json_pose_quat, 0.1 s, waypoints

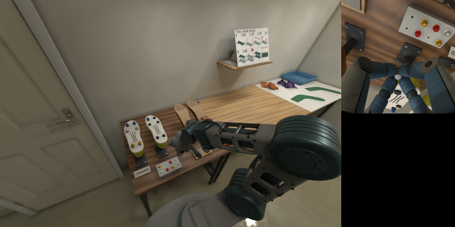R 399 -70 203, 45 1 -89, 32 93 18, 12, tips 0 -16 155, 15 0 155, 0 15 155, -14 0 155. Base. Camera 18 130 795, 71 -30 -64, -39 -92 0
{"arm": {"position": [0.399, -0.070, 0.203], "rotation": [0.227, 0.179, 0.956, 0.050], "gripper": 0.012, "thumb": [0.000, -0.016, 0.155], "index": [0.015, 0.000, 0.155], "middle": [0.000, 0.015, 0.155], "ring": [-0.014, 0.000, 0.155]}, "base": [0.000, 0.000, 0.000]}

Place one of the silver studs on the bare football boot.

{"arm": {"position": [0.411, -0.065, 0.234], "rotation": [0.275, 0.115, 0.954, 0.044], "gripper": 0.000, "thumb": [0.000, -0.010, 0.153], "index": [0.005, 0.000, 0.150], "middle": [0.000, 0.005, 0.150], "ring": [-0.004, 0.000, 0.149]}}
